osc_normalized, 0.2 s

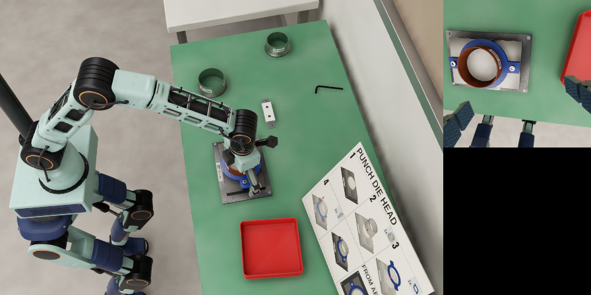R 553 -49 158, -6 11 -99, 40 -91 -13, 138. Base. Camera 561 -768 1446, -4 53 -85, 100 -5 -8

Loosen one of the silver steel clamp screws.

[0.102, 0.132, 0.042, -0.108, -0.064, 0.001, -1.00, 0.000, 0.000, 0.000]
